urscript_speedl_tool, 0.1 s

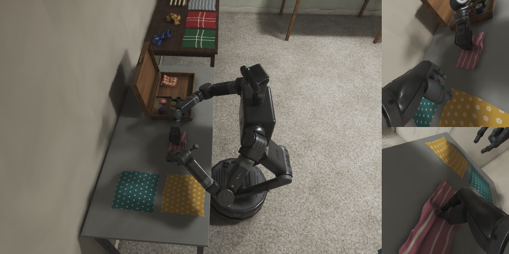R -116 1520 1061, 0 100 1, -6 1 -100, 0, tips 15 38 125, 17 51 126, 6 44 64, -10 41 57, -22 41 52. L -113 1383 833, 0 100 0, 66 0 -75, 23, tips 15 -20 124, 15 -73 125, 6 -44 74, -9 -40 66, -21 -39 60. Base. Camera 2336, -1 78 62, 100 2 0

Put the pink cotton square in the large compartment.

speedl(in_tool([-0.001, 0.000, -0.025, 0.00, 0.00, 0.00]), a=5) # right
rq_move(255) # right
set_thumb([0.000, 0.000, 0.000]) # right
set_index([0.000, 0.000, 0.000]) # right
set_middle([0.000, 0.000, 0.000]) # right
set_ring([0.000, 0.000, 0.000]) # right
set_little([0.000, 0.000, 0.000]) # right
speedl(in_tool([-0.003, -0.002, 0.002, 0.00, 0.00, 0.00]), a=5) # left
rq_move(194) # left
set_thumb([0.000, 0.000, 0.000]) # left
set_index([0.000, 0.000, 0.000]) # left
set_middle([0.000, 0.000, 0.000]) # left
set_ring([0.000, 0.000, 0.000]) # left
set_little([0.000, 0.000, 0.000]) # left
set_base([0.000, 0.000, 0.00])
